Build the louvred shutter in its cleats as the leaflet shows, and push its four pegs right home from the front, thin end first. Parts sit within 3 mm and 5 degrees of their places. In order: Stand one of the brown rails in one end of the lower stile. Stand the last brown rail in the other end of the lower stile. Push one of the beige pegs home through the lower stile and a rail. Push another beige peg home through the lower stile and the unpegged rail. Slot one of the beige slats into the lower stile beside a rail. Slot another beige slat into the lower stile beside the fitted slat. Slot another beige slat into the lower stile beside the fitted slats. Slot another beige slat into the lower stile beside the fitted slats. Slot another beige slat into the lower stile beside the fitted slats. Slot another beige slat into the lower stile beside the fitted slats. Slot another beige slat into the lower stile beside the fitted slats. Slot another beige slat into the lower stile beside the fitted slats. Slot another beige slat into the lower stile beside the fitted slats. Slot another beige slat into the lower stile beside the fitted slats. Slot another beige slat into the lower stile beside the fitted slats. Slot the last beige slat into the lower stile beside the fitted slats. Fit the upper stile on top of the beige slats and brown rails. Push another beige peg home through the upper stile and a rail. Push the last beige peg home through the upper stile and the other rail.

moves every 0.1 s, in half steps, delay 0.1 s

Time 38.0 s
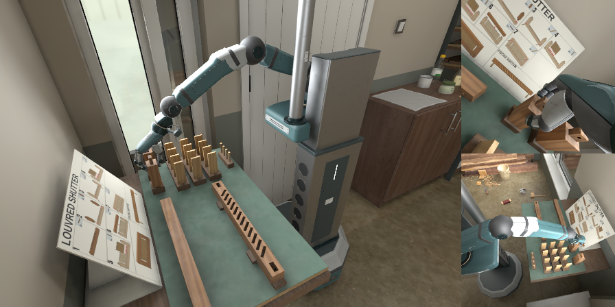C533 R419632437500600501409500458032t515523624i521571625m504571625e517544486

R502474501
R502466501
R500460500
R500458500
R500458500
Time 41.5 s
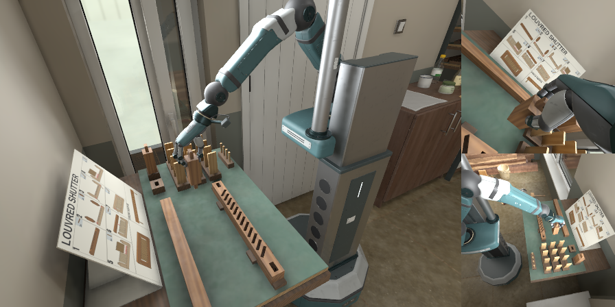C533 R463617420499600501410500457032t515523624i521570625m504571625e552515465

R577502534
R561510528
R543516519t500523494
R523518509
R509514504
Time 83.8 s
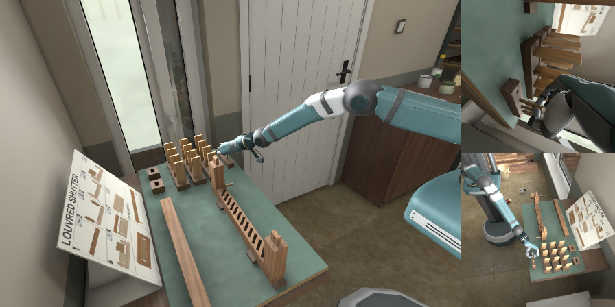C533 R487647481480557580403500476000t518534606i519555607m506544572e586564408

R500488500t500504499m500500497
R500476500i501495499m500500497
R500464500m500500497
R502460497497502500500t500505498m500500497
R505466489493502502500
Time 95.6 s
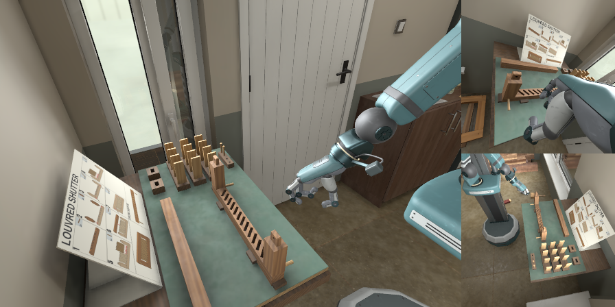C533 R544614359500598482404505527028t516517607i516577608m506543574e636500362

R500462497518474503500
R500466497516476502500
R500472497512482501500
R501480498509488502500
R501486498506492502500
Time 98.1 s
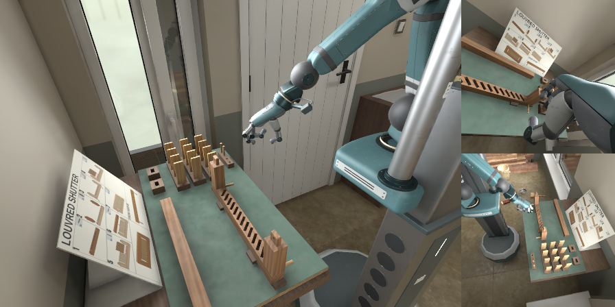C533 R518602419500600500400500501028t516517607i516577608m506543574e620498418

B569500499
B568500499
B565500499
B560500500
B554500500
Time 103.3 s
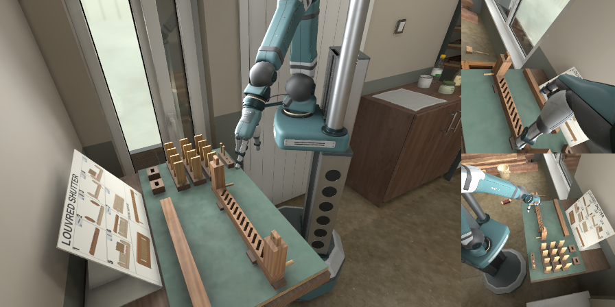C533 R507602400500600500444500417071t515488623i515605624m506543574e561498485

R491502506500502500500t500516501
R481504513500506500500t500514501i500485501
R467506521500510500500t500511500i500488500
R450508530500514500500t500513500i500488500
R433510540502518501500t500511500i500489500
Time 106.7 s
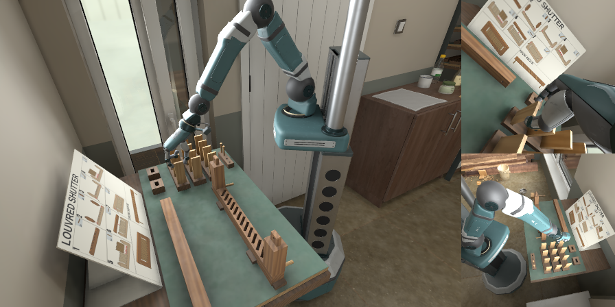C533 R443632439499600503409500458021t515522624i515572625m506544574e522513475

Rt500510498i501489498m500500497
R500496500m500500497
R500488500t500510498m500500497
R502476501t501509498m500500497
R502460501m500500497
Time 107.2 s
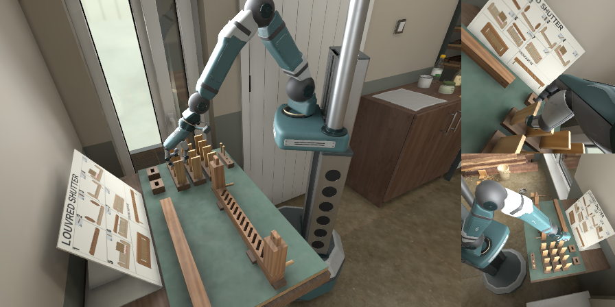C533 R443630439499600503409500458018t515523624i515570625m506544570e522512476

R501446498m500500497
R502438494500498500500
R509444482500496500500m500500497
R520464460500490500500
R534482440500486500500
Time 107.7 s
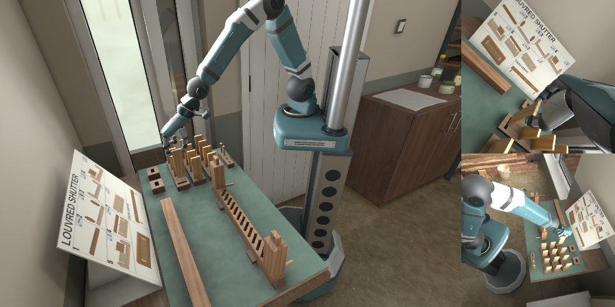C533 R445616436499600502410500456018t515524624i515570625m506544566e530507478

R549494427500482500500m500501498
R564498420500480500500
R572500419500478500500
R576500420500478500500
R579500419498478499500
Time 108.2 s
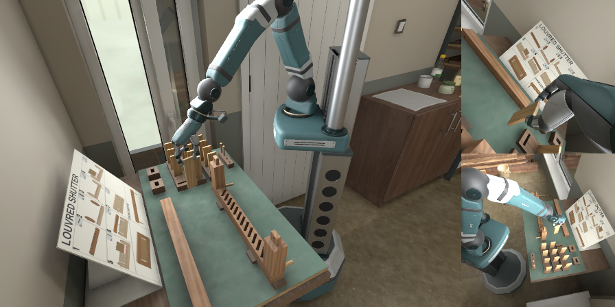C533 R460615417498600503420500440019t515524624i515570625m506545563e536505474

R579500419498478499500
R579500416498476499500
R576500417500476500500
R576500417498476499500
R577500415498478499500
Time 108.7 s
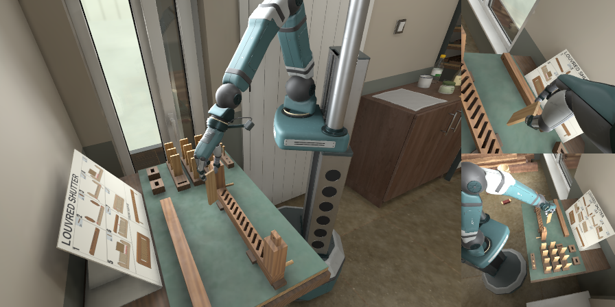C533 R480615396498600502435500424019t515524624i515570625m506545563e542505469

R576500414498478499500
R576500414498478499500
R574500413498478499500
R574500416498480499500
R573500417498480499500
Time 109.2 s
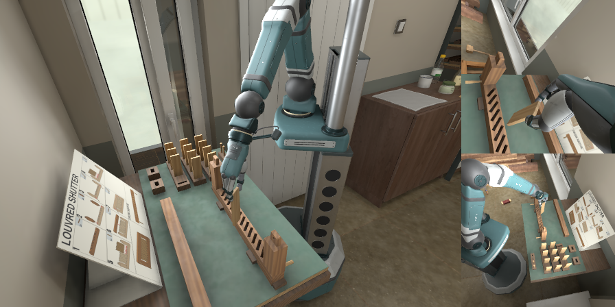C533 R499615373498600501452500412019t515524624i515570625m506545563e545507460

R567500423500482500500
R560500432498486499500
R548508448498490499500
R531520468500494500500
R517526483500496500500
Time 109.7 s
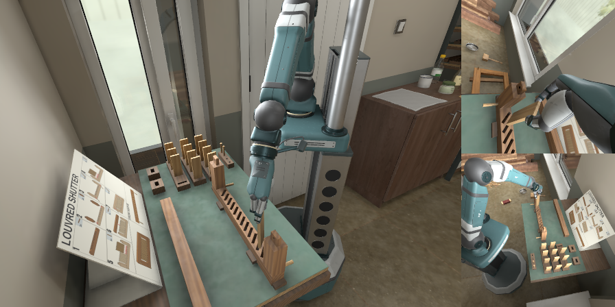C533 R513616356498600501464500407019t515524624i515570625m506545563e548512450

R508524493
R504514498
R503506500
hold
R500500500
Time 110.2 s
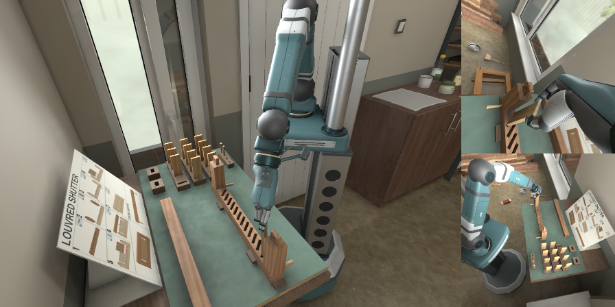C533 R515621354498600501466500406019t515524624i515570625m506545563e548514447

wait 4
R499504502
R496510502
R497514500
R500512500
R502512501
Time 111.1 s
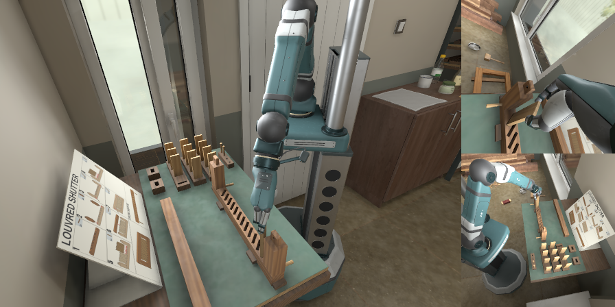C533 R514623354498600501465500406019t515524624i515570625m506545563e547515446

R502512501
R502510501
R502508501
hold
R500504500
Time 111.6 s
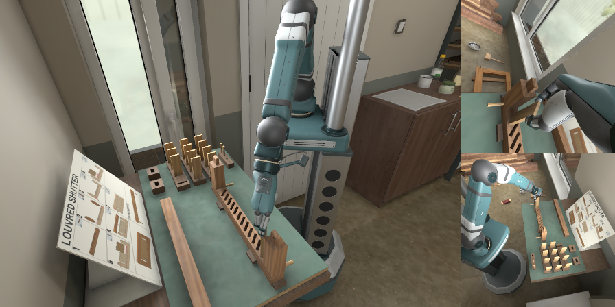C533 R514625354498600501466500406019t515524624i515570625m506545563e547516445

hold
hold
R500500500
hold
hold
hold
R500500500
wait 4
Rt500504499i500496499
Rt500499500i500501500
Rt500498500i500503500
Rt500496500i500504500
Rt500494500i500506500m500499503
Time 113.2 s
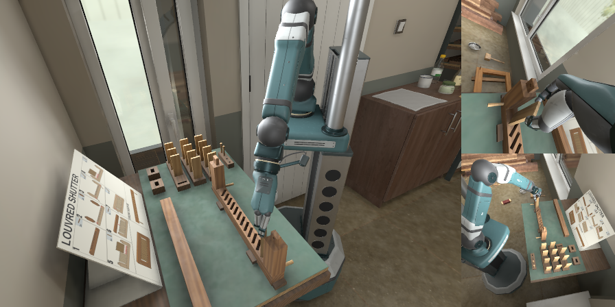C533 R514625354498600501466500406021t515522624i515571625m506545563e547516445

Rt500496500i500504500m500500506
Rm500500506
Rm500500506
R500496500m500499505
R500490500
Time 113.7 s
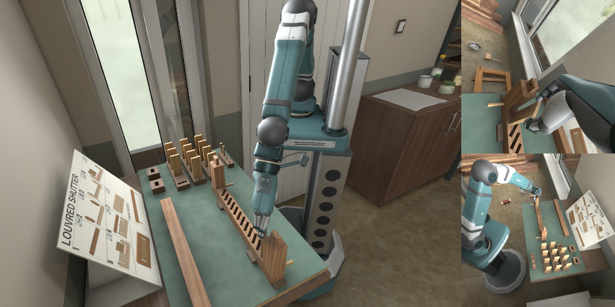C533 R514625354498600501466500406028t515517624i515577625m506544570e547516445

R500476503m500500502
R499460504
R493452512500502500500m500500501
R483456527500506500500
R470470547500510500500
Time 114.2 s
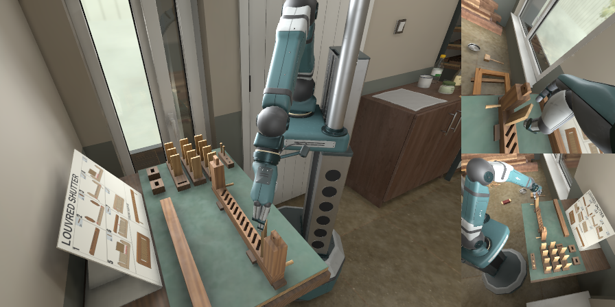C533 R514618355498600501465500406028t515517624i515577625m506544574e548512449

R457486568500512500500
R451496580500516500500
R446500587500518500500
R442500592502518501500
R441500593502518501500
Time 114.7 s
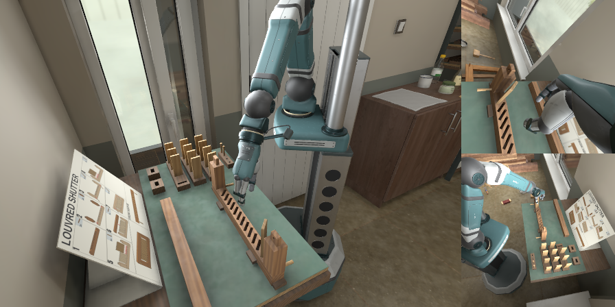C533 R503614373498600500453499412028t515517624i515577625m506543574e548506461

R440500592503520500500
R440500592503522500500
R438500594502522501500
R438500594502524501500
R438500594500524500500
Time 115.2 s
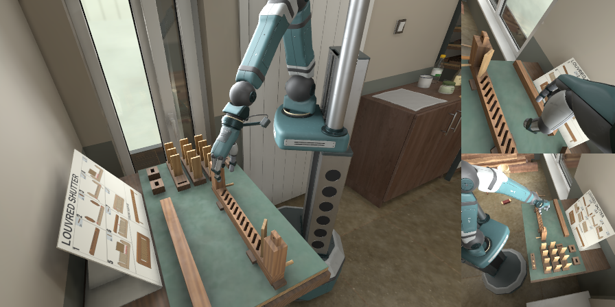C533 R488614398498600501437500422028t515517624i515577625m506543574e547502472

R438500594502524501500
R439500597502524501500
R438500598502526501500
R439500597502526501500
R439500597502526501500
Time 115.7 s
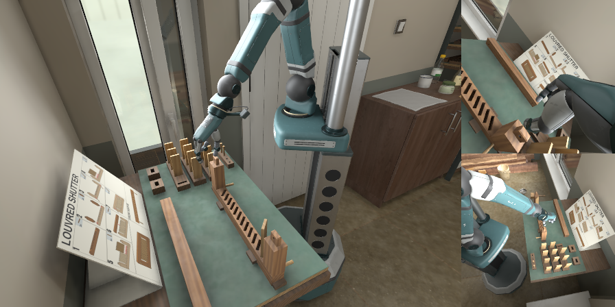C533 R473614422498600502421500439028t515517624i515577625m506543574e547501480

R442506592502524501500
R450518582502520501500
R461538563503516500500
R474560543502510501500
R485566524502506501500
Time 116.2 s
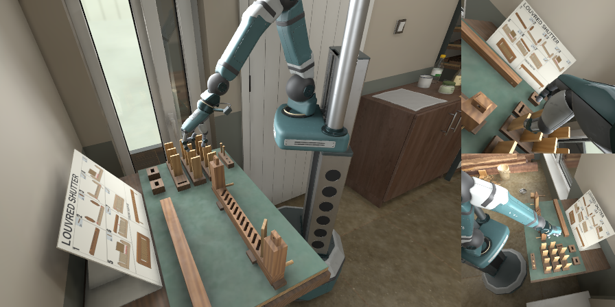C533 R461618443499600502410500456028t515517624i515577625m506543574e541502483

R493560512
R498546506
R499530502
R499514502
hold
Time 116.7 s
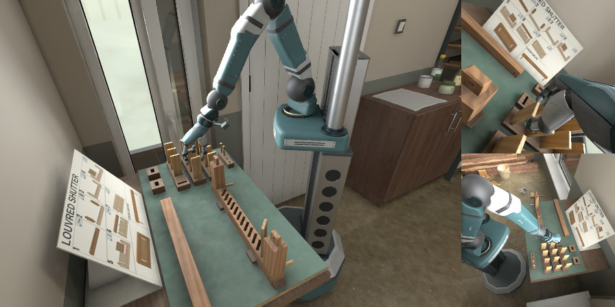C533 R459632446499600503409500458028t515517624i515577625m506543574e530507479

R500500500500500500500
hold
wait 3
Rt500507500i500493500
Rt500502500i500498500
Rt500506499i500494499m500500498
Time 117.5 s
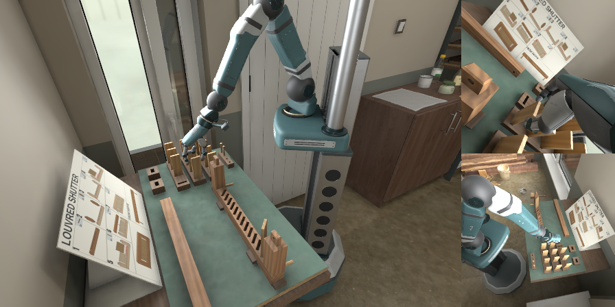C533 R459632446499600503409500458026t515518624i515575625m506543574e530507479

Rt500503500i500495500m499500500
Ri500496500
Rt500499500i501500500m500500501
Rt500504499i500497499m500500499
Rt501508499i501493499m501500497
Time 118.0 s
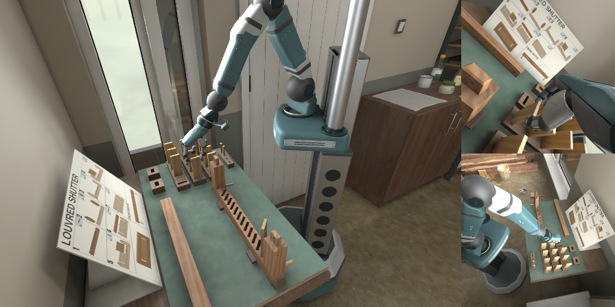C533 R459632446499600503409500458020t515522624i515571625m506543574e530507479

R500498500
R500492500t501508499i501492499m500500497
R500480500t500508499i500491498m500500497
R500462500t500509499m500500497
R501448498i501491498m500500497
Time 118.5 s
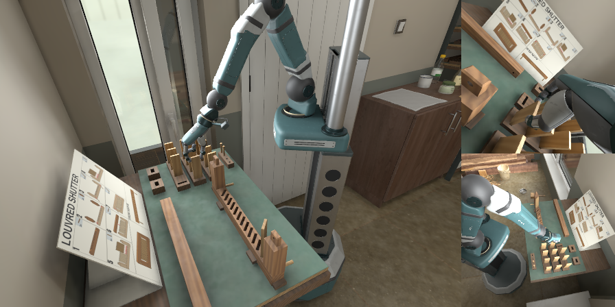C533 R459630446499600503409500458018t515523624i515570625m506543570e532506480

R504438495500498500500
R505440484500496500500t501509498m500500497
R510460460500490500500
R517480436500484500500
R527492416500480500500m500501498
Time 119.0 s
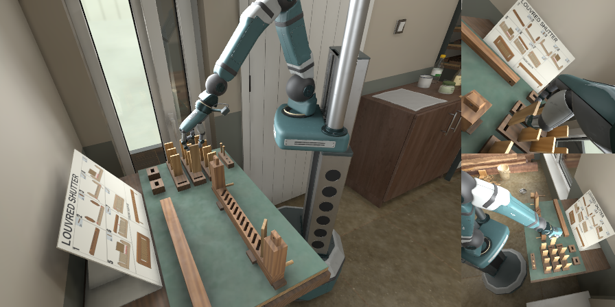C533 R460616442498600503411500455018t515523624i515570625m507543565e542502483

R538498404500476500500
R546500397500474500500
R550502395500474500500
R551500396498476499500
R554500396498476499500
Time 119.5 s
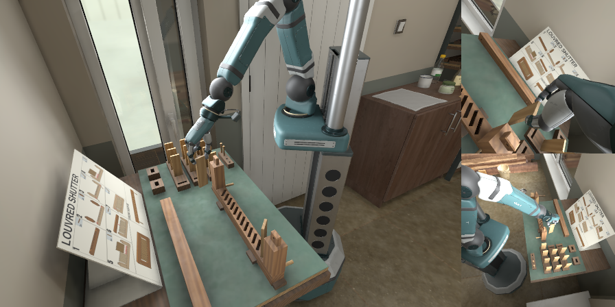C533 R469615417497600503423500436018t515523624i515570625m507544563e542503476

R559500399500476500500
R562500402500476500500
R569500407498476499500
R575500408497476500500
R580500412497476500500
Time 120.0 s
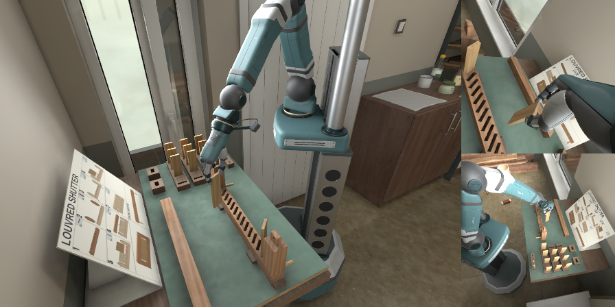C533 R484615392497600503440501420018t515523624i515570625m507544563e543505467

R580500415498478499500
R579500416500478500500
R576500420500478500500
R568500428498482499500
R558504441498486499500
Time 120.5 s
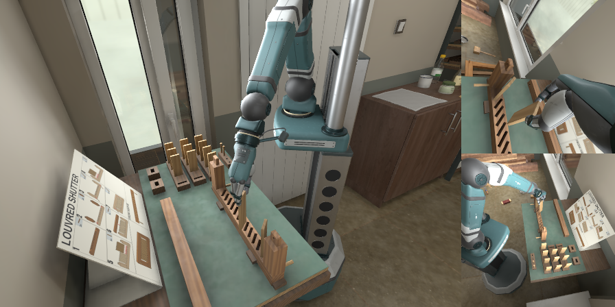C533 R503615369496600502458500409018t515523624i515570625m507544563e547508457

R540516460498490499500
R525526476
R513526489498498499500
R505518496
R503508500
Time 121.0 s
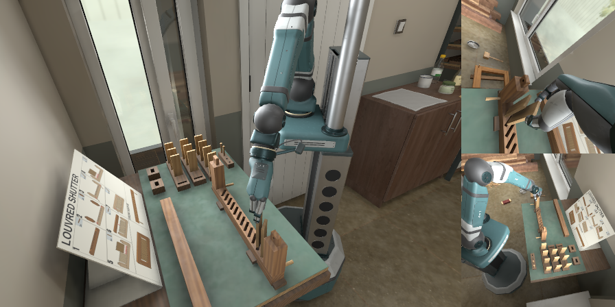C533 R512620360497600502465500406018t515523624i515570625m507544563e548512450

hold
hold
hold
hold
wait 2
R498506503
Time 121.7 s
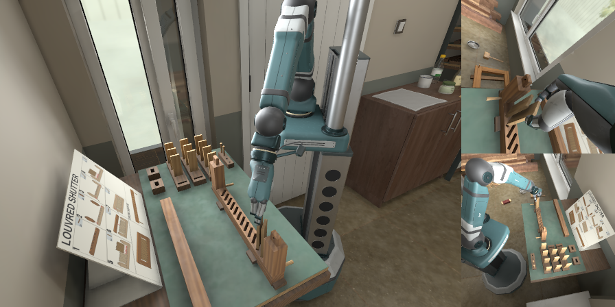C533 R512621360497600501465500406018t515523624i515570625m507544563e548512450

R496510505
R498512503500500500500
R499514502
R500514500
R500512500
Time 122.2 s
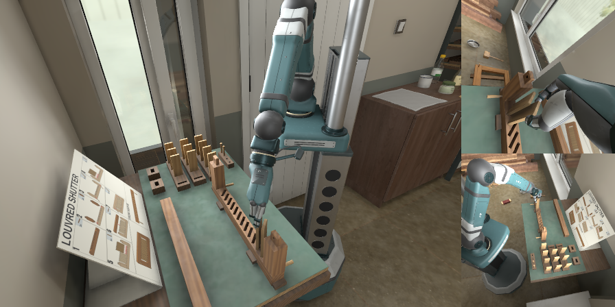C533 R512624360496600501465500406018t515523624i515570625m507544563e547513449

R500510500502498501500
R500508500
hold
R500504500
hold
hold
R500500500
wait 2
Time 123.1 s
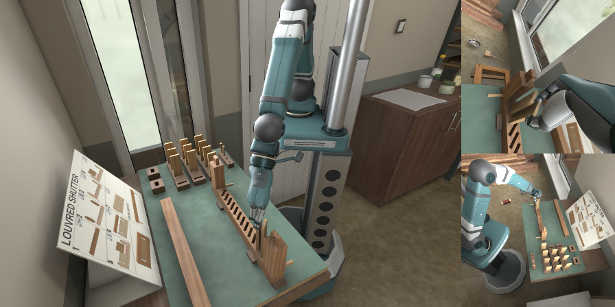C533 R512625360496600502466500406019t516523624i515569625m507544563e546514448

hold
R500500500
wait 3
Rt500507499i500494499m500501499
Rt500502500i500498500m500501500
Rt500499500i500501500m500499500
Rt500497500i500503500m500499501
Rt500495500i500505500
Rt500494500i500506500m500499505
Rt500496500i500504500m500499507
Rm500499507
R500498500m500501506
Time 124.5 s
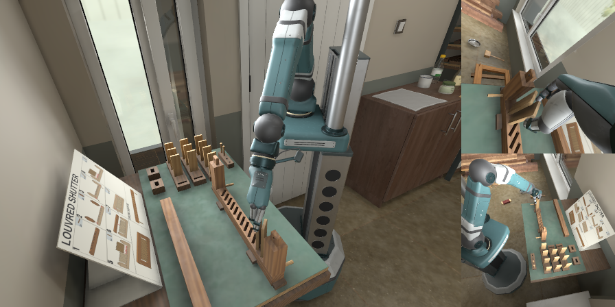C533 R512625360496600502466500406028t515517624i515576625m507543568e546514448

R500494500
R499484502
R499466504t500501500
R498452509500502500500
R489452525500504500500m500500501
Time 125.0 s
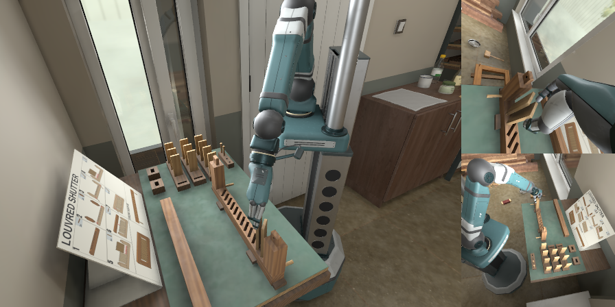C533 R512622360496600502466500406029t515516624i515577625m507544574e547512450

R481462543500508500500
R473480567501512498500
R464494586500514500500
R459498596500518500500
R457500600500520500500
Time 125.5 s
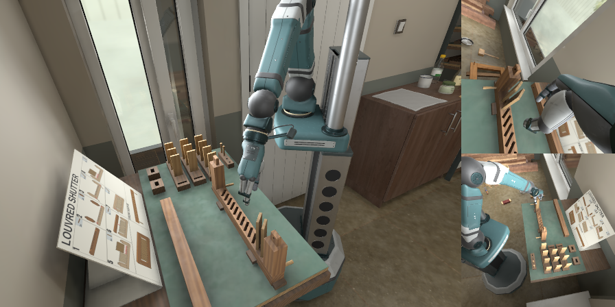C533 R506614374496600502458500409028t515517624i515577625m507544574e549506462

R454500603501520498500
R453500604503522500500
R453500604502522501500
R453500604502524501500
R453500604500526500500
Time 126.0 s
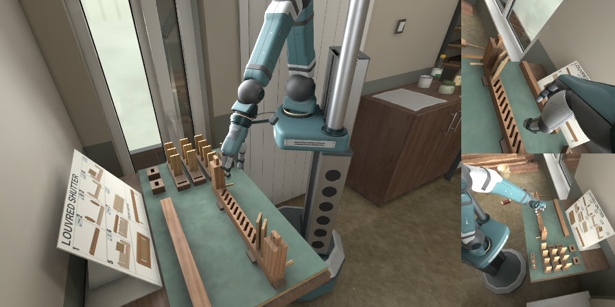C533 R496614401497600502441500419028t515517624i515577625m507544574e551501476

R452500606502526501500
R453500607503526500500
R453500607503528500500
R451500608500530500500
R452502606502530501500
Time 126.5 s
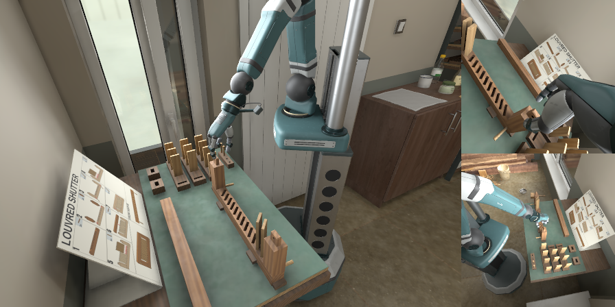C533 R485614428498600503423500437028t515517624i515577625m507544574e555498486

R457510600502528501500
R462522586502524501500
R473546564502518501500
R481564543502510501500
R488566523
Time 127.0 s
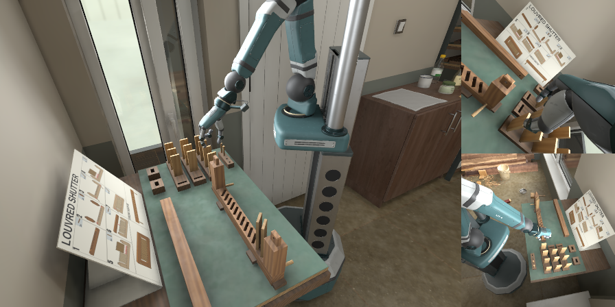C533 R476619450499600503410500456028t515517624i515577625m507544574e552499488

R495558511500502500500
R499540504
R499524502500500500500
R499510502
hold
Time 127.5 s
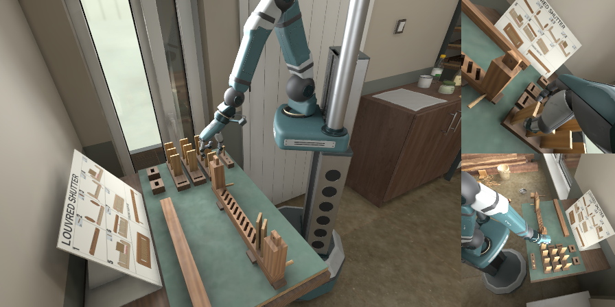C533 R474632453499600503409500458028t515517624i515577625m507544574e539503483

hold
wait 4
Rt500507500i500493500
Rt500502500i500498500
Rt500506499i501494499m500500498
Rt500504500i500495500m499500500
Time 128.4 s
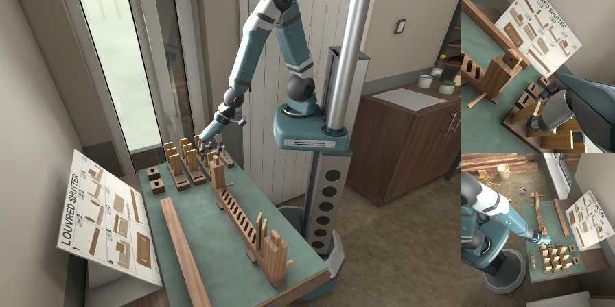C533 R474633453499600503409500458023t515521624i515573625m507544574e539503483

hold
Rt499500500i500501500m500500501
Rt500504499i501496499m500500499
Rt500508498i501492498m500500497
R500498500t501508498
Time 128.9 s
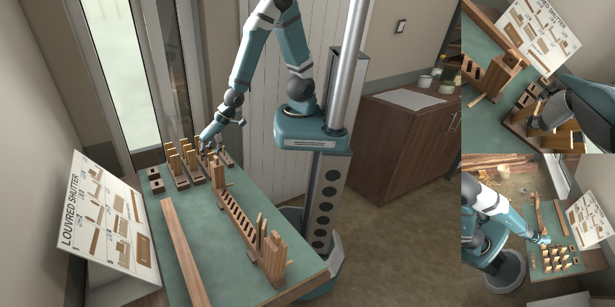C533 R474633453499600503409500458019t515523624i516571625m506544574e539503483

R500492500t501509498i501491498m500500497
R500482500m500500497
R500466500t501508499m500500497
R500452500m500500497
R500442497
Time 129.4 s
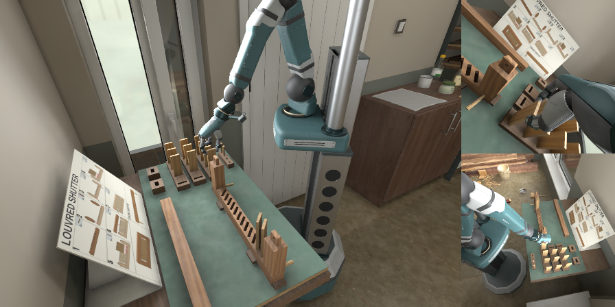C533 R474627453499600503409500458018t515524624i516570625m506544569e543501485

R494440491500498500500m500500497
R483456473500494500500
R470474453501490498500m500500497
R461490432501488498500
R462498417500484500500
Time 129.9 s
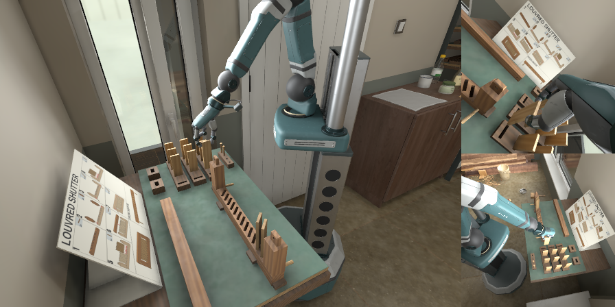C533 R469616446499600504411501453018t515524624i516570625m506544564e550499487

R478500405499482502500m500501498
R500500398499478502500
R525500399499476502500
R541500401499476502500
R548500401499476502500
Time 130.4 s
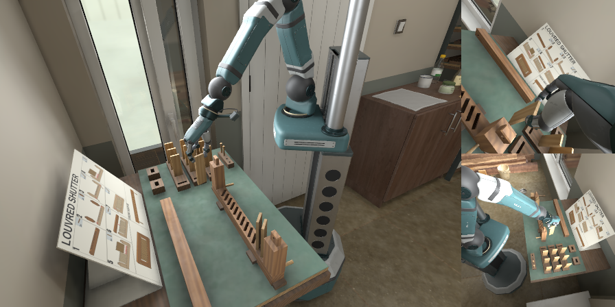C533 R468616421498600504422501437019t515524624i516570625m506545562e542503478

R551500401500476500500
R555500401500476500500
R562500406499476502500
R567500413499476502500
R572498416500476500500
